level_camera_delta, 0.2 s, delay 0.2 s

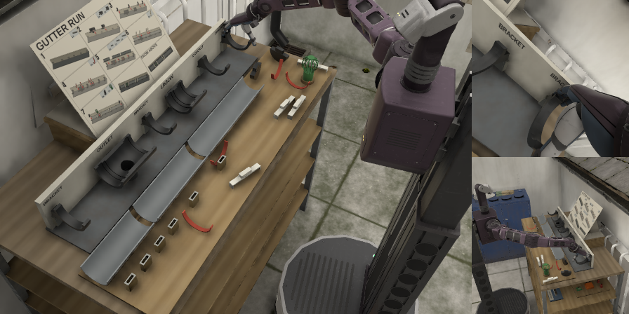R 29 1033 1441, 1 100 0, -87 1 49, 81, tips 13 -20 98, 18 101 98, 4 99 100, -10 92 101, -24 91 83. Base. Camera 1116, 1 75 66, 100 -2 0

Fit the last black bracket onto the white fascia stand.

R500490502500500500500t500499500i500500500m500493504r500500500l500500500 B500500501
